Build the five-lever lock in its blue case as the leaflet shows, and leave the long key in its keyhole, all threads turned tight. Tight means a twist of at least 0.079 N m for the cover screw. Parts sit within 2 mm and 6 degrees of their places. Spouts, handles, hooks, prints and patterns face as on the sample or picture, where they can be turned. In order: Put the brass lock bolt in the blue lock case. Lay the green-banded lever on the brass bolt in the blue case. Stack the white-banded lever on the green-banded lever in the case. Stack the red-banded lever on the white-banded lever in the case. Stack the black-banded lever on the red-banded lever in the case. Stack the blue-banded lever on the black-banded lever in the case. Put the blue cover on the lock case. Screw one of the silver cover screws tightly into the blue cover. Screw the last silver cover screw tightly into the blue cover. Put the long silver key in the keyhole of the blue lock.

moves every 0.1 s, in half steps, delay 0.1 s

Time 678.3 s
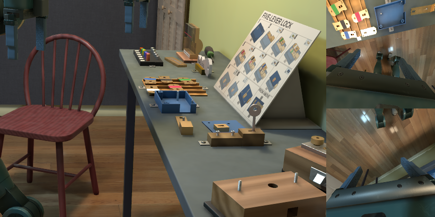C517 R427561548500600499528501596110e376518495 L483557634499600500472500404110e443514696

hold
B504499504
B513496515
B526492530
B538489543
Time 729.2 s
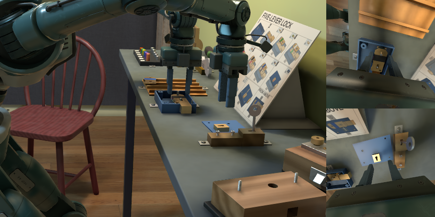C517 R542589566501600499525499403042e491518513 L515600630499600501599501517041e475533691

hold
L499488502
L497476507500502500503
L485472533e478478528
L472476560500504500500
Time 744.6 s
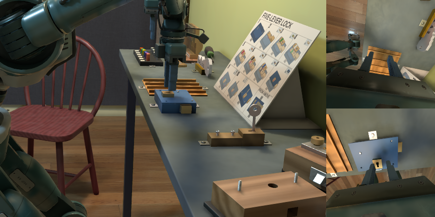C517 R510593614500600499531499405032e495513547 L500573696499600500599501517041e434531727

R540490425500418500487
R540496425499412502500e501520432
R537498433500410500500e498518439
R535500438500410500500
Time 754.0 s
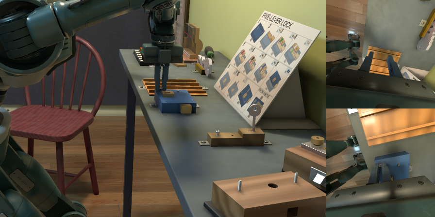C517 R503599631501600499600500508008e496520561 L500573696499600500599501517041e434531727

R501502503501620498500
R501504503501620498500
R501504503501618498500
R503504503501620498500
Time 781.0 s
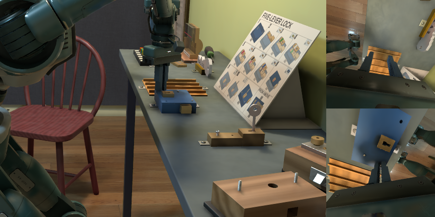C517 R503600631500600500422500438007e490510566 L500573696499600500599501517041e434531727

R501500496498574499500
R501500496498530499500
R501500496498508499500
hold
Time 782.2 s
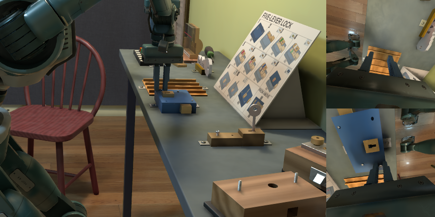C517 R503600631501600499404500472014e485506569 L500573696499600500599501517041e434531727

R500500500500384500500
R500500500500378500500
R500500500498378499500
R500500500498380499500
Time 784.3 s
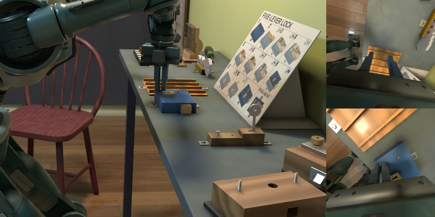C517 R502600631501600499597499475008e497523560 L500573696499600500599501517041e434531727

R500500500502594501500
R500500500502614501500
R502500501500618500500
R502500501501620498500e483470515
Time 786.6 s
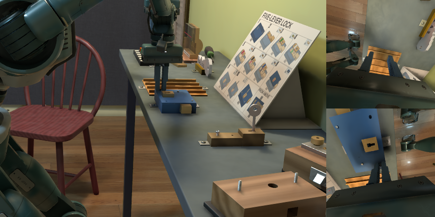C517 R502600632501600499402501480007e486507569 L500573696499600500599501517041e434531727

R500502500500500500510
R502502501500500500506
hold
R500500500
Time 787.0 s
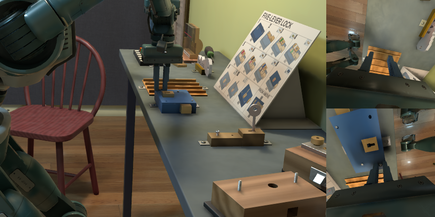C517 R503600632501600499402501480013e486507569 L500573696499600500599501517041e434531727

R498492499
R499480497500496500500
R507468483500484500500
R517460457500466500500
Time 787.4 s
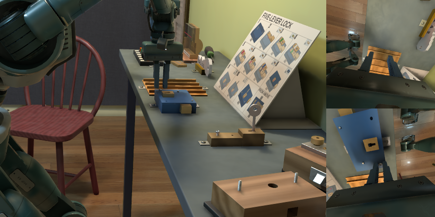C517 R503597631501600499403501478013e486506568 L500573696499600500599501517041e434531727

R529466432500446500500
R536480413500430500500
R537492405499418502505
R536498407499414502500e515514405
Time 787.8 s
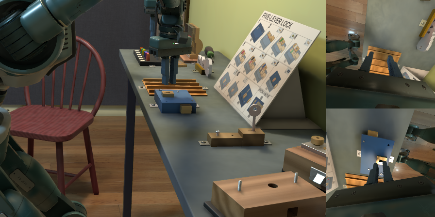C517 R508591618501600500417501445013e489504553 L500573696499600500599501517041e434531727

R535500411500412500500
R533500414498410499500
R532500418498410499500
R531500420498410499500
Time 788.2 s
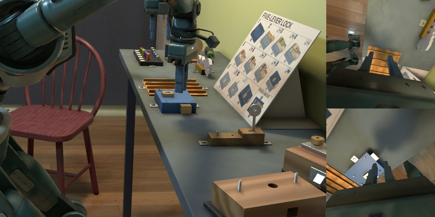C517 R516591596500600500475500403018e491508533 L500573696499600500599501517041e434531727

R531498420500412500500
R532500418497410501500e489526434
R534500417497410501500e485522438
R535500415498410499500
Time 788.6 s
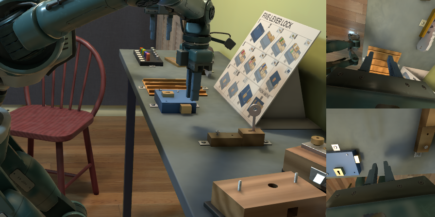C517 R523591579500600499540499408018e490515516 L500573696499600500599501517041e434531727

R537500409500410500500
R537500405498412499500
R537506405498420499500
R537516411498432499500e480524458
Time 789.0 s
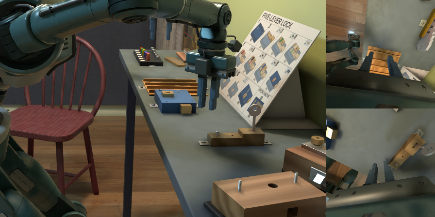C517 R531591559500600499587499451018e486521503 L500573696499600500599501517041e434531727

R529524432498450499500
R516528463500470500500
R506522485500484500500
R501510496
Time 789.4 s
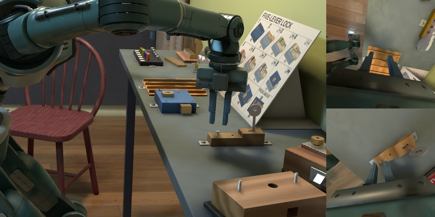C517 R536596547500600498598500481018e483526496 L500573696499600500599501517041e434531727

R500502500
hold
hold
R499510502
R499520504
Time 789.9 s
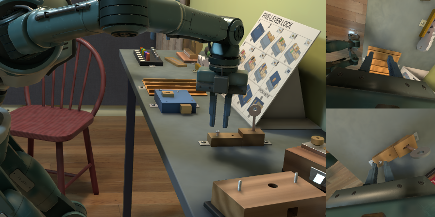C517 R536597546500600498598499482018e483527496 L500573696499600500599501517041e434531727

R499522502
R500516500
R500508500
hold
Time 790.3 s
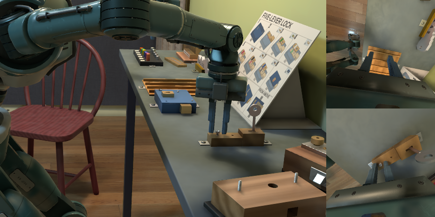C517 R536601547500600498598499482018e484528496 L500573696499600500599501517041e434531727

hold
R500500500500500500482
hold
hold
hold
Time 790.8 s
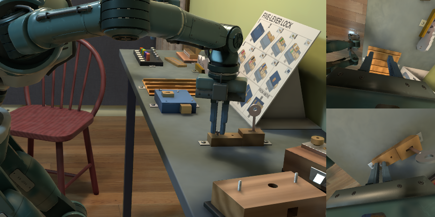C517 R536601547500600498598499482009e484528496 L500573696499600500599501517041e434531727

hold
R500492500
R499484502500498500500
R499474502500492500500
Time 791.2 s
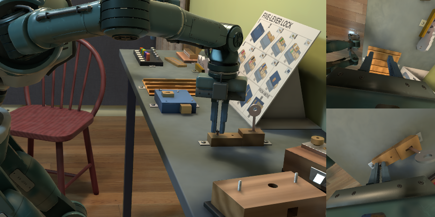C517 R536600547500600498598499482008e484528496 L500573696499600500599501517041e434531727

R498470506500484500500
R489462524500464500500
R477458543499442502500e503478514
R471466557500424500500e509480521
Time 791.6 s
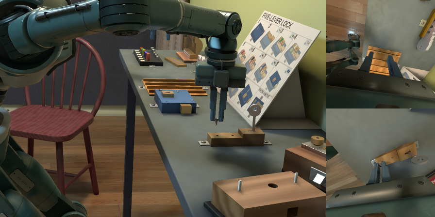C517 R534593550501600498600499502008e483526496 L500573696499600500599501517041e434531727

R469482563500416500500e514490525
R469494563499412502500e518498526
R469500559499412502500e518498526
R472502556500412500500e516498525
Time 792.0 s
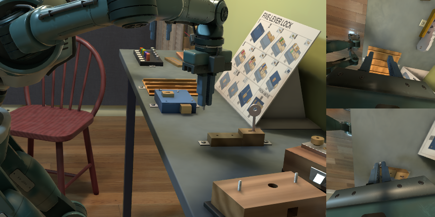C517 R528589564501600498580501560008e486523501 L500573696499600500599501517041e434531727

R472502556502412501500e517500528
R475500554499412502500
R473500554500412500500
R473500552500412500500
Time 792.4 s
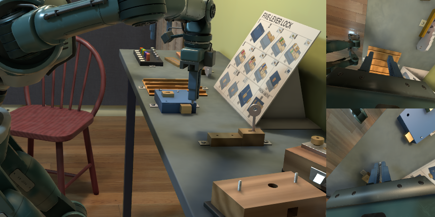C517 R522589576501600499526501597008e490523508 L500573696499600500599501517041e434531727

R473500552500412500500e517502534
R472502556499412502500e518500541
R471500557499414502500e518500543
R470502561500412500500e519504546
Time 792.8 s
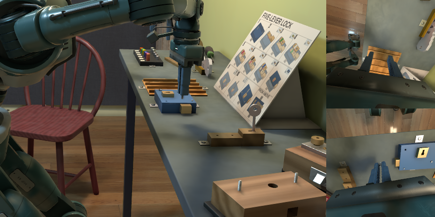C517 R516589587501600499461501592008e494524515 L500573696499600500599501517041e434531727

R469506563500414500500e519508550
R468516565500420500500e519512557
R471524559500430500500e516516551
R480528540500452500500e512518535
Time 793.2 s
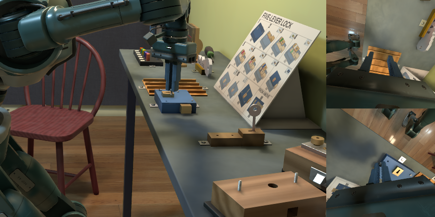C517 R509592601501600499415501553008e498525526 L500574696499600500599501517041e434531727

R491526518500474500500e507514520
R499518504500488500500
R500506500
hold
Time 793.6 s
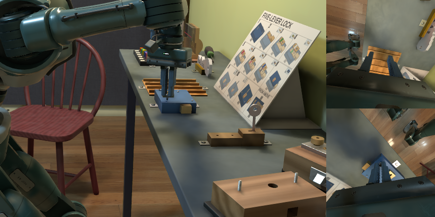C517 R507596605501600499407501536008e500528532 L500573696499600500599501517041e434531727

hold
R499502502501500503500
R499504504
R499508502
R499510502
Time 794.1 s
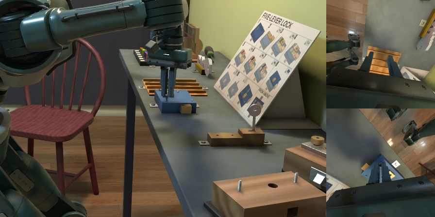C517 R507596605500600499407500536008e500529532 L500573696499600500599501517041e434531727

R500510500
R500508500
hold
hold
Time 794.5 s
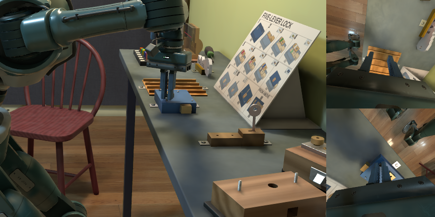C517 R507598605500600499407500536008e500530532 L500573696499600500599501517041e434531727

hold
R500504500
R500508500500508500500
R500506500500550500500
R500504500500594500500
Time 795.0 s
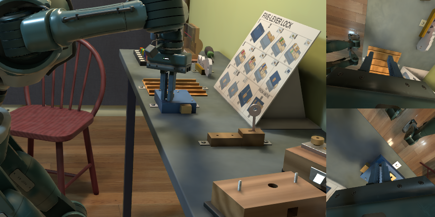C517 R507599605500600499409500542008e500530532 L500573696499600500599501517041e434531727

R500504500500616500500e497484503
R500504500500620500500
R500504500500620500500
R500504500500620500500
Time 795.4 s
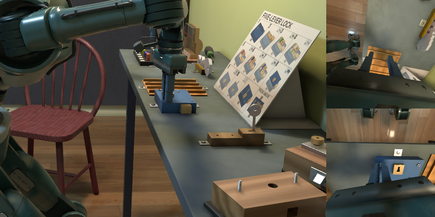C517 R507599605500600500470500595008e500527532 L500573696499600500599501517041e434531727

R500504500500620500500e494480504
R500504500500618500500
R500504500500620500500
R498504499500622500500e493478508
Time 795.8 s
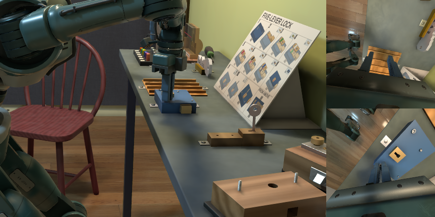C517 R507599605500600500554500584008e499524533 L500573696499600500599501517041e434531727

R498504499500620500500
R499504502500620500500
R499504502500620500500
R499504502500620500500e490472513
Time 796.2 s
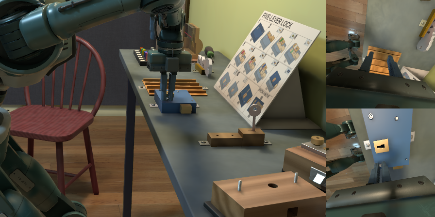C517 R507599605500600500599500511008e497520534 L500573696499600500599501517041e434531727

R499504502500618500500
R499504502500620500500
R499504502500620500500
R499504502500620500500e486470520
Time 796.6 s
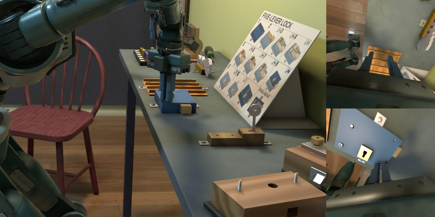C517 R507599605500600500572500430008e495514537 L500573696499600500599501517041e434531727

R501504503500620500500
R501504503498620499500
R501504503500620500500
R501504503500620500500
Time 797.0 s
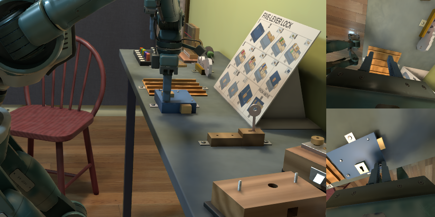C517 R506599605500600500492500400008e492508541 L500573696499600500599501517041e434531727

R501504503500620500500e485478522
R501504503500620500500
R502504501500622500500e484480524
R502504501500612500500
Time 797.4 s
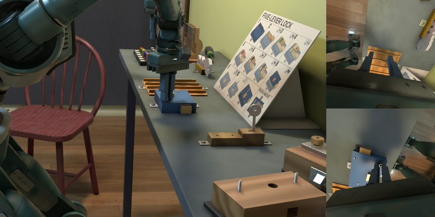C517 R507599605500600500418500443008e488502545 L500573696499600500599501517041e434531727

R502504501500574500500
R502504501500532500500
R502504501500510500500
hold
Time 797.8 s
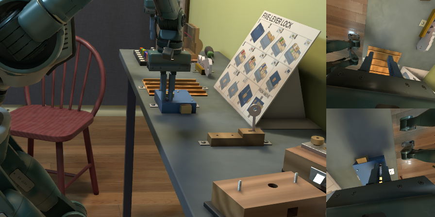C517 R507599605500600499401500484008e486499549 L500573696499600500599501517041e434531727

hold
R502504501500500500510
R502504501500500500506
hold
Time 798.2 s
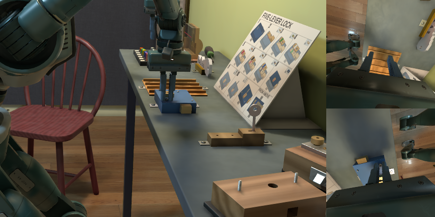C517 R507600605500600499401500485014e486499549 L500573696499600500599501517041e434531727

hold
R499500502500492500500
R499500502500452500500
R500500500500410500500
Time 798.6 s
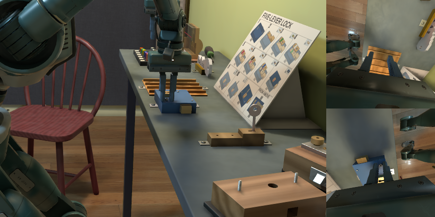C517 R507600605500600499402500478014e486500549 L500573696499600500599501517041e434531727

R499500497500390500500
R499500497500384500500
R500500500500384500500
R500500500500384500500
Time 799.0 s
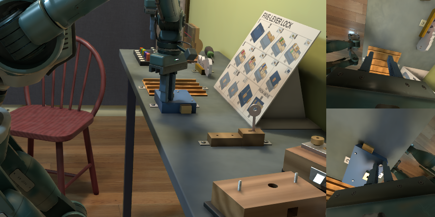C517 R507600605500600499448499414014e490505543 L500573696499600500599501517041e434531727

R500500500500384500500e514526482
R500500500500384500500
R500500500500382500500
R500500500500384500500e512524485
